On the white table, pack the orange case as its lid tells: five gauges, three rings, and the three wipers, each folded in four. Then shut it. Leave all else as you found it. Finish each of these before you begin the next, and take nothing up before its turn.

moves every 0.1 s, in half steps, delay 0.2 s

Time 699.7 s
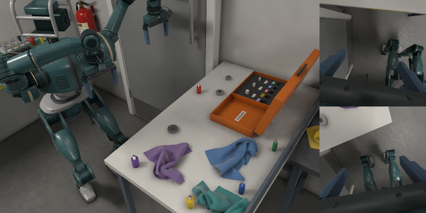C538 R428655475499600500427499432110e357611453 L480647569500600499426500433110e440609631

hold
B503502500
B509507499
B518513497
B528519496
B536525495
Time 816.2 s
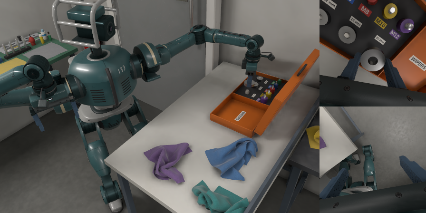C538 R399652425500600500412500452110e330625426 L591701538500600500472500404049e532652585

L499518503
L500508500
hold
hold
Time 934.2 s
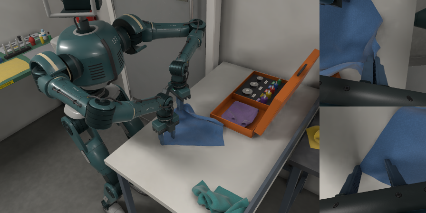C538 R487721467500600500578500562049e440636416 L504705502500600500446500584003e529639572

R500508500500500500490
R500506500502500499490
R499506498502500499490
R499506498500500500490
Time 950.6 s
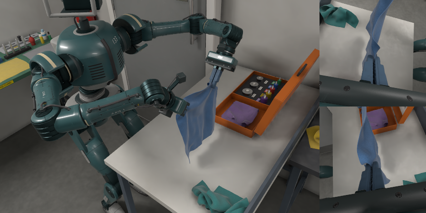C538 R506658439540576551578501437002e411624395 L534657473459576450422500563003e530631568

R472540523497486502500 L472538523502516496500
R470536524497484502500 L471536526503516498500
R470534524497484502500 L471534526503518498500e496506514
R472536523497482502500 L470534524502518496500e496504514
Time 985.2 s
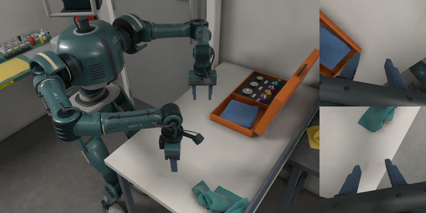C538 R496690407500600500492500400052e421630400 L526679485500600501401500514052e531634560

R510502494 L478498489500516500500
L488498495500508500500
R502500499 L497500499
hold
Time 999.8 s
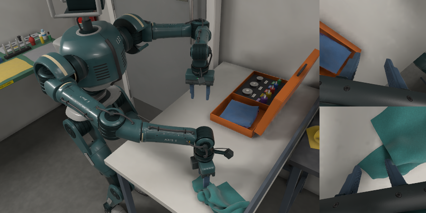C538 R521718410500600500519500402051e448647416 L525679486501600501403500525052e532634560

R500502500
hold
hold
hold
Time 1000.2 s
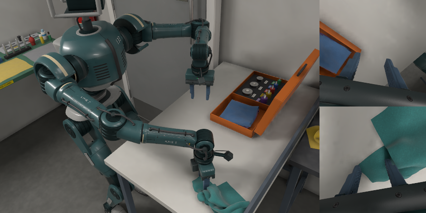C538 R521721410500600500519500402051e448648417 L525679486501600501403500525052e532634560

R500502500
R500504500
R500506500
hold
R500506500
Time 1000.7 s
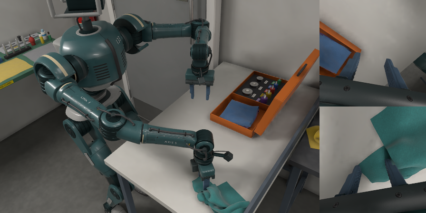C538 R521721410500600500519500402051e448649417 L525679486501600501403500525052e532634560

hold
R498504501500500500497
hold
hold
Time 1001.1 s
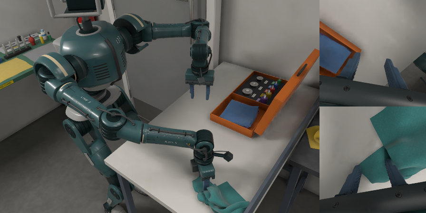C538 R521721410500600500519500402051e448649417 L525679486501600501403501525052e532634560

hold
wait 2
R500506500501500502503
R500506500500500500500
hold
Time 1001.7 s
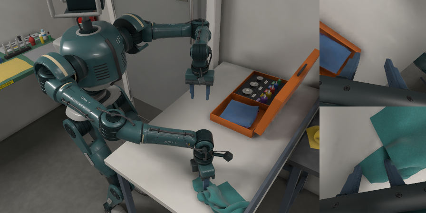C538 R521721410500600499519499402048e448649417 L525679486501600501403501525052e532634560

R498506501497500499500
hold
hold
R499506498500500500497
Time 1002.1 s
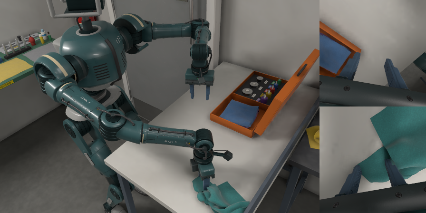C538 R521721410501600497519497402051e448649416 L525679486501600501403501525052e532634560

hold
hold
R498506501
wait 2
R500506500501500502503
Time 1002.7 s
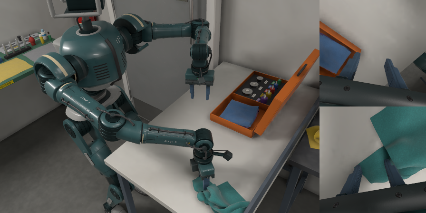C538 R521721410501600497519497402048e448649416 L525679486501600501403501525052e532634560

hold
hold
R497506499500500500497
R497506499500500500490
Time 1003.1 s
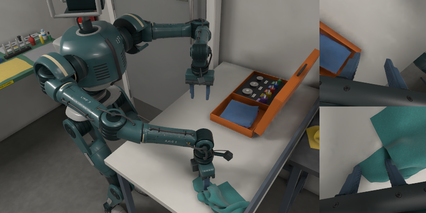C538 R521721410501600497519497402051e448649417 L525679486501600501403501525052e532634560

R497504499500500500490
R498504501500500500490
R500506500500500500490
R500506500501500502490
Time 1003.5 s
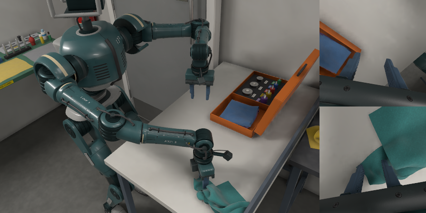C538 R521721410501600497519497402034e448649416 L525679486501600501403501525052e532634560

R499504503501500502490
R499506503500500500490
R498506501500500500491
R498504501503500501494
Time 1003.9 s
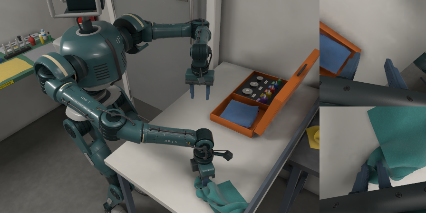C538 R521721410500600497519497402014e448649417 L525679486501600501403501525052e532634560

hold
R500506500
R498506501500500500500
hold
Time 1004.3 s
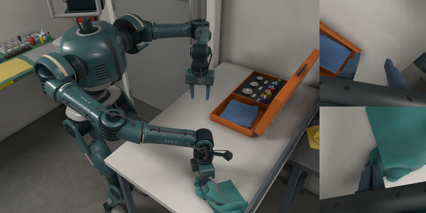C538 R521721410500600497519497402003e448649416 L525679486501600501403501525052e532634560

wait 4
R498504501
hold
hold
R500506500
hold
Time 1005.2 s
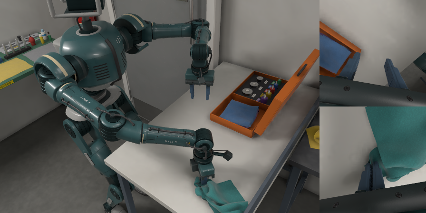C538 R521721410501600497519497402003e448649416 L525679486501600501403501525052e532634560

hold
R498504501
hold
R500506500
hold
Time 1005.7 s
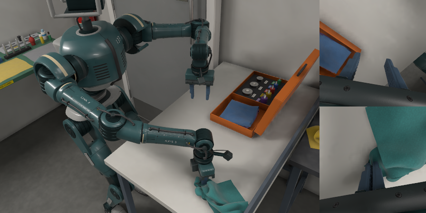C538 R521721410501600497519497402003e448649416 L525679486501600501403501525052e532634560

hold
R498504501
hold
R500506500
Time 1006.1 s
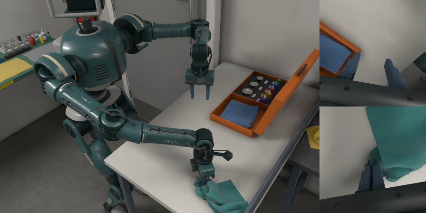C538 R521721410501600497519497402003e448649417 L525679486501600501403501525052e532634560

hold
hold
R498504501
hold
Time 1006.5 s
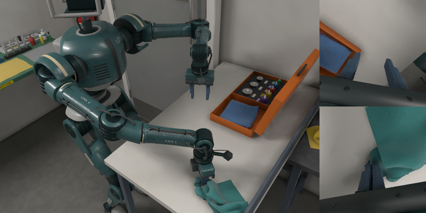C538 R521721410501600497519497402003e448649417 L525679486501600501403501525052e532634560

hold
R500506500
hold
hold
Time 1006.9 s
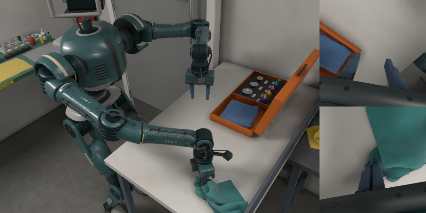C538 R521721410501600497519497402003e448649416 L525679486501600501403501525052e532634560

R498504501
hold
R500506500
hold
hold
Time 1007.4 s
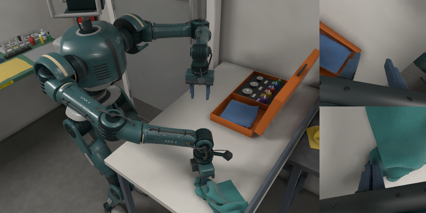C538 R521721410501600497519497402003e448649416 L525679486501600501403501525052e532634560

R498504501
hold
hold
hold
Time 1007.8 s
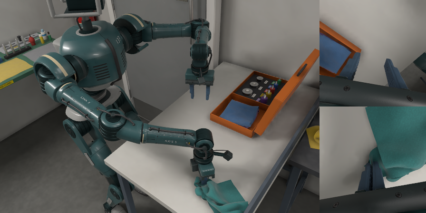C538 R521721410501600497519497402003e448649416 L525679486501600501403501525052e532634560

R500506500
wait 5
R498504501
hold
hold
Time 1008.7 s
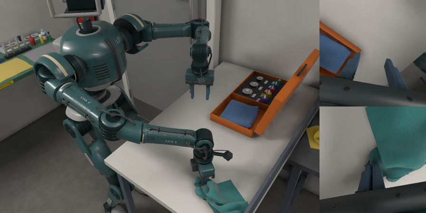C538 R521721410501600497519497402003e448649417 L525679486501600501403501525052e532634560

hold
R495494507503498501500
R491482512503494501500
R487468517503492501500
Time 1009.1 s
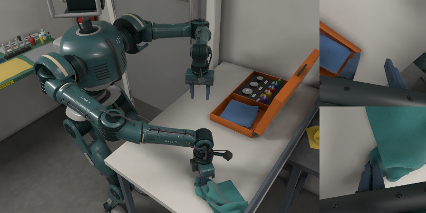C538 R521721410501600497520497402003e448649416 L525679486501600501403500525052e532634560

R482460521503492501500
R479462528503490501500
R477468532503486501500
R473476534503484501500
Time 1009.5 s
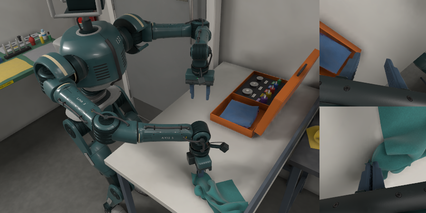C538 R518714414500600499525499403003e444646411 L525679486501600501403500525052e532634560

R472480536501484502500
R471482537500484500500
R471484537500484500500e483488482
R470486536501484502500
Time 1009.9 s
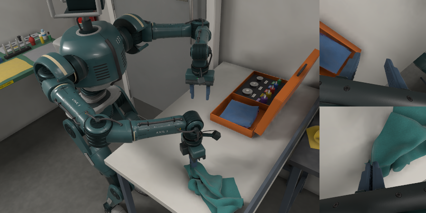C538 R511708423500600500538500408003e438644405 L525679486501600501403500525052e532634560

R471486537501484502500
R469484538500484500500
R468484537500484500500
R468486537500484500500
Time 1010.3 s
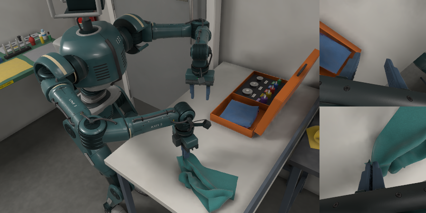C538 R505706430500600500548500412003e436642402 L525679486501600501403500525052e532634560

R471488537501484502500
R468490537501486502500
R465492536500486500500
R465494536500486500500e491490492
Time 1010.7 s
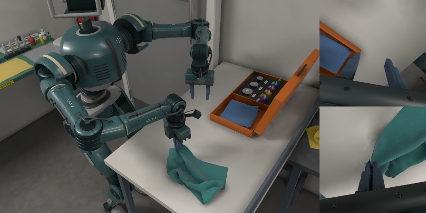C538 R498702438500600500558500419003e434642400 L525679486501600501403500525052e532634560

R462496535501484502500
R464496534501484502500
R462498535500486500500
R462498535500486500500
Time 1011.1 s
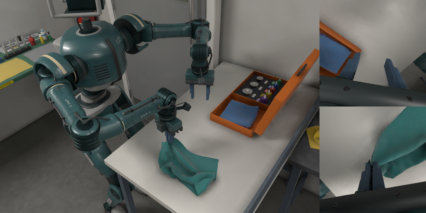C538 R490701446500600500567500426003e432640399 L525679486501600501403500525052e532634560

R462498535501486502500
R464496534501486502500
R462496535500486500500
R462498535500484500500
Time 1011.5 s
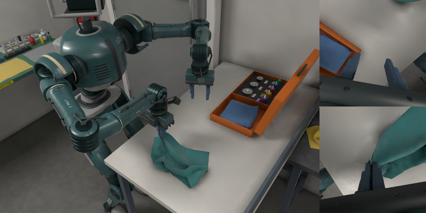C538 R482700454500600500574500433003e431641398 L525679486501600501403500525052e532634560

R464498534500484500500
R474498526500490500500
R484498516501494502500
R492498509
